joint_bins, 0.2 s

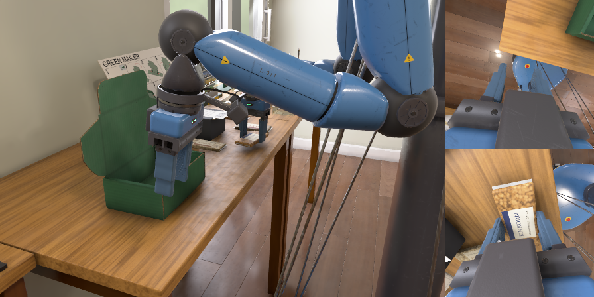R joints 29 -13 104 0 -91 76, 323 -350 33, 1 0 -100, -96 26 -1, 57. L joints 17 -22 135 2 -105 -16, 309 274 167, 15 0 -99, 0 -100 0, 45. Torso joints 783. Base. Camera 60 785 439, 28 -89 -36, -95 -30 0

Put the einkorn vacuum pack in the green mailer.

97 127 143 127 113 155 120 128 128 128 128 128 128 123 128 128 128 128
